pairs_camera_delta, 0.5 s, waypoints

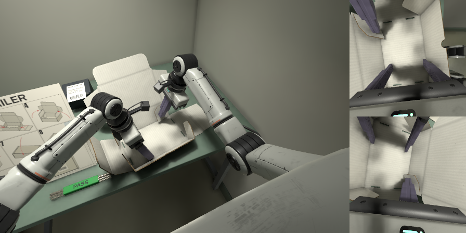R -53 -12 704, -33 55 76, -52 -78 34, 0. L -121 109 648, 21 53 82, 53 65 -55, 106. Base. Head -24 50. Camera 582, 0 -65 -76

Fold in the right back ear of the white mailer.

R: position x=+25 y=-11 z=-2 rotation rx=-0.1 ry=-0.1 rz=+0.0 | L: position x=+0 y=+10 z=+12 rotation rx=+0.3 ry=-0.3 rz=+0.1 | base forward=+0 left=+0 turn_left=+0.0 | head pan=+0.1 tilt=+0.0
